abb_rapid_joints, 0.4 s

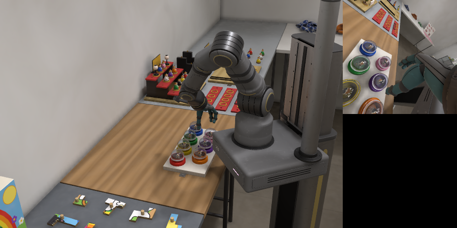R joints -36 34 -79 145 -2 41 110, 152 -218 142, 0 0 -100, -89 -46 0, 68, tips 13 -1 104, 18 79 105, 3 79 105. Torso joints 552. Base. Camera 686 1103 936, -25 -85 -46, -95 30 -3
MoveAbsJ [-36.3,34.1,-79.2,145.2,-1.9,40.8,109.6], vmax, fine, tool0;
g_MoveTo 67.6;
Set_thumb [12.6,-0.7,104.4];
Set_index [18.0,79.5,105.2];
Set_middle [2.9,79.4,104.7];
Set_torso [552.4];
Set_base [0.0,0.0,0.0];

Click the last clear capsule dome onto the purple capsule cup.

Stop;
